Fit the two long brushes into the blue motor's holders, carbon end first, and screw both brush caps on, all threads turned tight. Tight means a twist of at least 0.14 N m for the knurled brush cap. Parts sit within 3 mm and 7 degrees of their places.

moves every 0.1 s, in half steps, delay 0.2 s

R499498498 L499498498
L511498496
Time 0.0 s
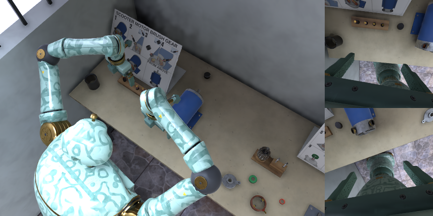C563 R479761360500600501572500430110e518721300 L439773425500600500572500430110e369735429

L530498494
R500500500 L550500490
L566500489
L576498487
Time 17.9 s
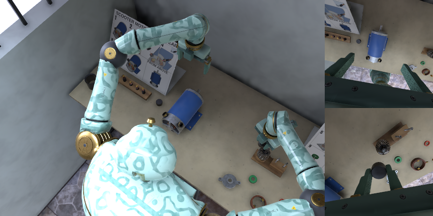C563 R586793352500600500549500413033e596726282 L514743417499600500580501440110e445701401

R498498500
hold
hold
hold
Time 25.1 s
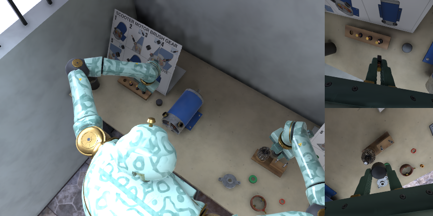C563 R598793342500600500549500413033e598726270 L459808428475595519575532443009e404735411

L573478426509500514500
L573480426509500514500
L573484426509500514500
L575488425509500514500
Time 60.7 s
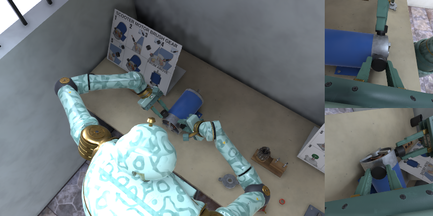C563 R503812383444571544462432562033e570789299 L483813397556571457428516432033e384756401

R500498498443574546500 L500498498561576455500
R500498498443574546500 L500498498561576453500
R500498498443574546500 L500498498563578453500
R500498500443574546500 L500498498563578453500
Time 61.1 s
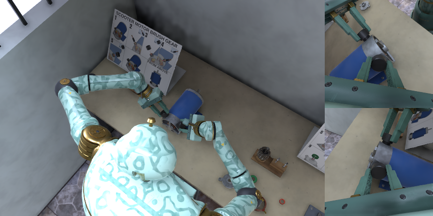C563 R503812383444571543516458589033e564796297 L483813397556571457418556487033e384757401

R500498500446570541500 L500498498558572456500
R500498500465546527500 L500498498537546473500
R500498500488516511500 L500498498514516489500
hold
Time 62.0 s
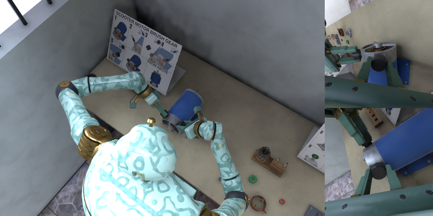C563 R503812383444571544576522561033e554803296 L483813397556571458468566568033e384760400

R500498498537456473500 L498500500460452530500
R500498500549440464500 L498500500446434541500
R500500500554432459500 L500500500440426545500
R500500498556430458500 L500498498439424545500e501482506
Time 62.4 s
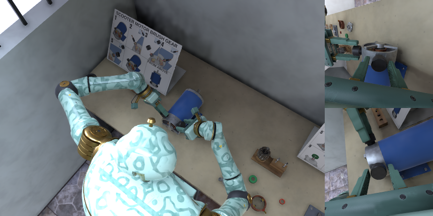C563 R503812383444570544565505576043e557801296 L483813397556571457448571548043e384759400

R500498498556432458500 L500498498439424545500
R500498498556432458500 L500498500439424545500
R500498498557432460500 L500500500439424545500
R500500498555432461500 L500500500439424547500
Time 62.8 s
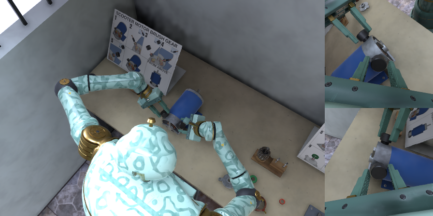C563 R503812383444570544523462590043e565795297 L483813397556571457419558489043e384756401

R500500498554432459500 L500498498439426547500
R500498500556432458500 L500498498439426545500
R500498500556432458500 L500500500439424545500
R500500498556432458500 L500500500439424545500
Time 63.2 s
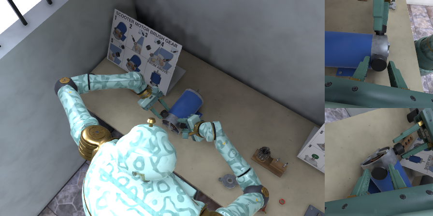C563 R503812383444570544465432564043e571789299 L483813397556571458431512428043e385755402

R500500498556432458500 L500500498439424545500
R500498498554430459500 L500498498439424545500
R500498498554430459500 L500498498439424545500e505486505
R500498500554432459500 L500498500439426545500
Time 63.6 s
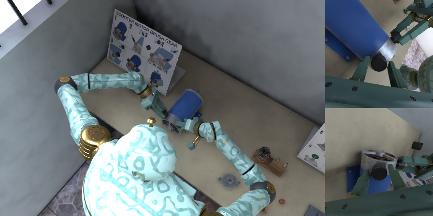C563 R503812383444570544422438499043e576782300 L483813397557571458492454412043e385753402

R500500500557432460500 L500498500439426545500
R500500498556432458500 L500500498439424545500
R500498498556432458500 L500498500439424545500
R500498498554432459500 L500498498439424547500
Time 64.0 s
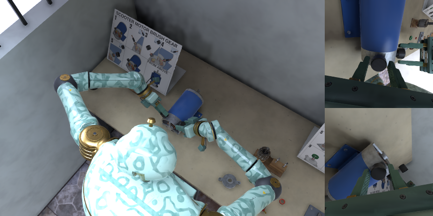C563 R503812383444570543424476440043e579775303 L483813397556571457552429452043e385751403

R500500498554432459500 L500500498439424547500
R500500500555432461500 L500500500440426545500
R500498500556430458500 L500500500439424545500e505486505
R500498498556432458500 L500498498439424545500
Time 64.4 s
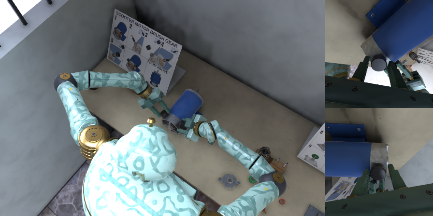C563 R503812383444571544456519412043e581768305 L483813397556571458581443512043e386749403

R500498498554432459500 L500498498439424545500
R500500498551436462500 L500500498444430542500
R500500500533458476500 L500500500465454527500
L500498500
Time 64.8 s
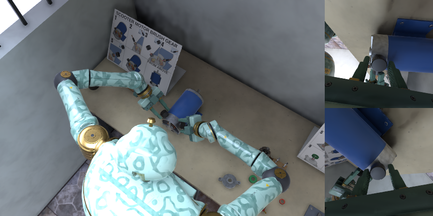C563 R503812383444570544513560421043e582761307 L483813397556571457569489572043e387747404

L498498499499498502500
hold
L500500500
R500498498498502500460 L500500500501502498460
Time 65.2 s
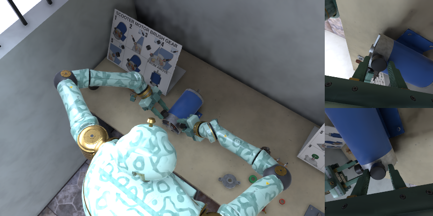C563 R503812383444570544540569440043e582759308 L483813397556571458546516587043e387746404

R500498498491512506460 L500498500510512491460
R500498500479526515461 L500498498521528483460
R502502498462548529500 L500498498538550471490
R502502498447564539500 L500498498555566461490
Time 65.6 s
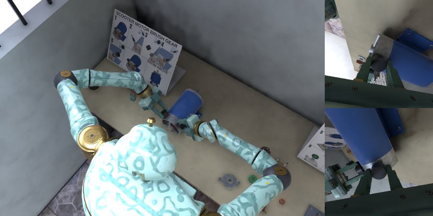C563 R503812383444570544537568437033e582759308 L483813397556571458549512586033e387746404

R501502498440572544500 L500498498561574455490
R502502498439576545500 L500498498563578455500
R501502498437574545500 L500498498563578455500e498504499
R501502496439574545500 L500498498561576453500
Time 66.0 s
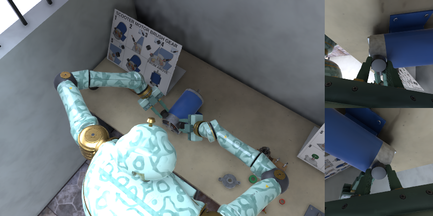C563 R502812383444570544489546412033e582765306 L483813397556571458579469553033e386748404

R501502496439574545500 L500498498561576455500
R501502496437574545500 L500498498563578455500
R501502496437576545500 L500498498563578453500
R501502496437574547500 L500498498561576453500
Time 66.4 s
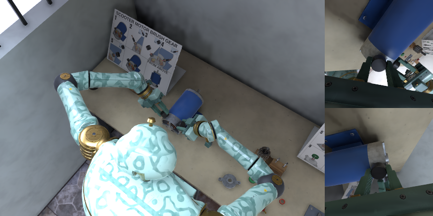C563 R502812384444570544435495424033e580773303 L483813397556571458573433485033e386750403

R499502496439574547500 L500498498561576455500
R499500496439574547500 L500498498563578455500
R499500496439574547500 L500498498563578453500e500504498
R499500496437574547500 L500498498563578453500
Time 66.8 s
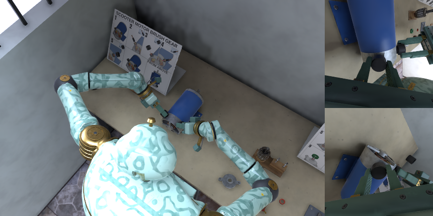C563 R503812384444570544418447480033e576781301 L483813397556571458523438425033e385753402

R499500496439574547500 L500498498563576455500
R499500496439574547500 L500500498561576455500
R499498496439574549500 L500498498561576455500
R499498496439574549500 L500498498563578455500
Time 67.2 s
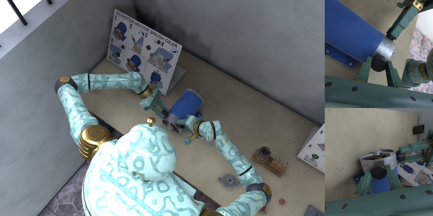C563 R503812384445571544442429540033e571788299 L483813397557571458465474410033e385754402

R499498496441574546500 L500498498563578453500
R500498498441576546500 L500498498563578453500
R500498498441576546500 L500498498563576455500e498504498
R500496498441574546500 L500498498563576453500
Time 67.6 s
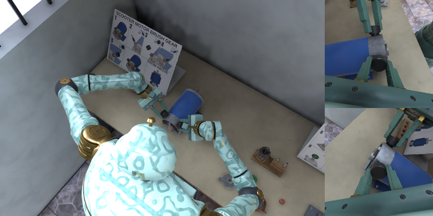C563 R503812383444571544507452587033e565795297 L483813397556571457420535452033e384757401

R500496500441574546500 L500498498563578453500
R500496500446570543500 L500498498560574456500
R500496500466546528500 L500500500538548471500
hold
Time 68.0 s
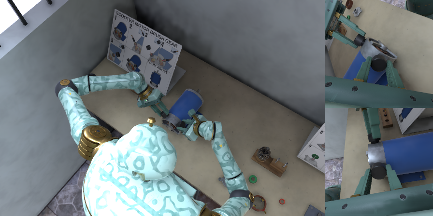C563 R502812383444571543563503577033e557801296 L483813397556571457430568520034e384758400

L500500500503504497500
hold
R500496500499504502500
R502496500483524514500
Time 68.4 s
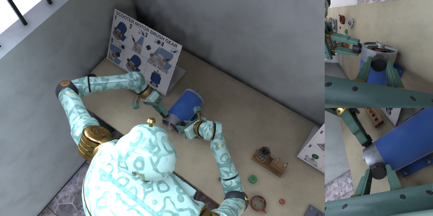C563 R502812383444571544576522562033e554803296 L483813397556571457445571545033e384759400

R502496500467542526500
R502498500474534520500
hold
R502500500497504503500
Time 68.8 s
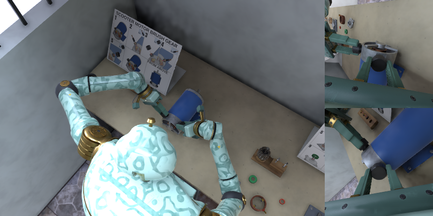C563 R502812383444570544582538543033e551804296 L483813397556571457445571545033e384759400

hold
R502500500498502500523 L500500498502502500523
hold
hold
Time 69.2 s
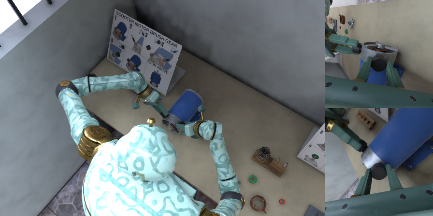C563 R502812383444570544582540540033e550805296 L483813397556571457445571545033e384759400

L500498500
R501498496 L498496500
R508488490 L491486506
R519474483 L480474513
R530462477 L470462521
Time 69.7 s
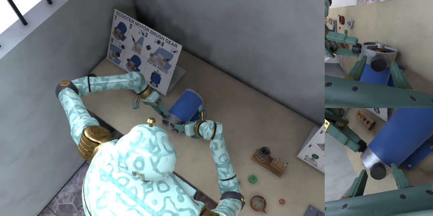C563 R503812383444570544582541540056e550805296 L483813397556571457446570546056e384759400

R535456473 L465454525
R537456473 L465454525
R533456474 L467456524
R530462477 L470462521
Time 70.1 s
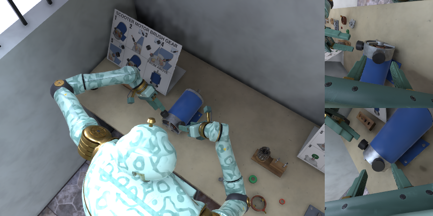C563 R508805379444570544582540540056e556803294 L477806401556571457446570546056e380754398

R522470481 L475468518
R514482489 L486482509
hold
hold
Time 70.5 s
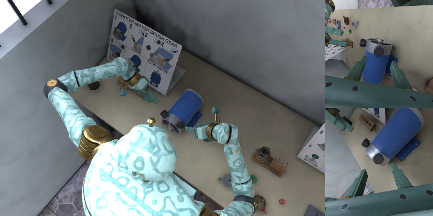C563 R515797374444570544582541539056e562800292 L471798406556571457446570546056e376750396

hold
hold
hold
hold
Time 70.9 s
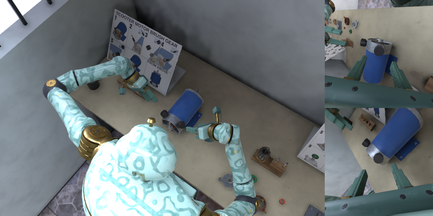C563 R515796373444570544582541540056e563800292 L470797406556571457446570546056e376749396

hold
hold
hold
hold
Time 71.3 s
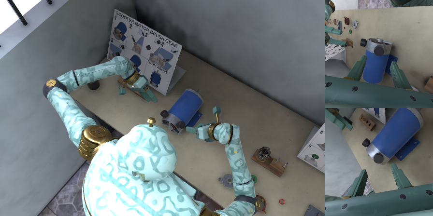C563 R515796373444570544582541540056e563800292 L470797406556571457446570546056e376749396

hold
hold
hold
hold
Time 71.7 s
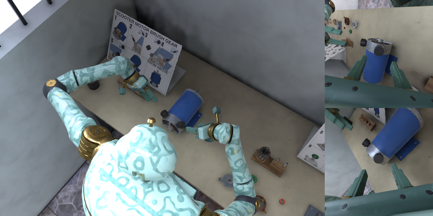C563 R515796373444570544582541540056e563800292 L470797406556571457446570546056e376749396

done
